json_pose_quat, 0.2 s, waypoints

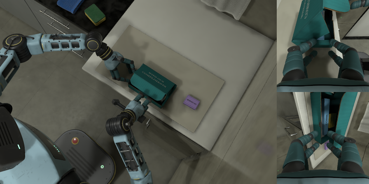R 483 -148 934, 71 6 -70, 70 11 71, 21, tips 19 -19 131, 19 18 131, -19 18 131, -19 -18 131. L 542 -6 881, 9 -77 -64, -99 -12 0, 31, tips 18 24 131, 19 -23 131, -19 -24 132, -19 23 131. Base. Camera 251 -322 2045, 22 19 -96, 67 -75 0
{"right": {"position": [0.483, -0.148, 0.934], "rotation": [0.266, 0.608, 0.695, 0.277], "gripper": 0.021, "thumb": [0.019, -0.019, 0.131], "index": [0.019, 0.018, 0.131], "middle": [-0.019, 0.018, 0.131], "ring": [-0.019, -0.018, 0.131]}, "left": {"position": [0.542, -0.006, 0.881], "rotation": [0.283, 0.676, -0.601, 0.319], "gripper": 0.031, "thumb": [0.018, 0.024, 0.131], "index": [0.019, -0.023, 0.131], "middle": [-0.019, -0.024, 0.132], "ring": [-0.019, 0.023, 0.131]}, "base": [0.000, 0.000, 0.000]}

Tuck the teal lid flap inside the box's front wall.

{"right": {"position": [0.507, -0.117, 0.971], "rotation": [0.255, 0.615, 0.691, 0.281], "gripper": 0.023, "thumb": [0.019, -0.019, 0.132], "index": [0.019, 0.020, 0.131], "middle": [-0.019, 0.019, 0.132], "ring": [-0.019, -0.019, 0.131]}, "left": {"position": [0.542, -0.006, 0.878], "rotation": [0.281, 0.676, -0.603, 0.317], "gripper": 0.032, "thumb": [0.018, 0.025, 0.131], "index": [0.019, -0.023, 0.132], "middle": [-0.019, -0.024, 0.131], "ring": [-0.019, 0.023, 0.132]}}
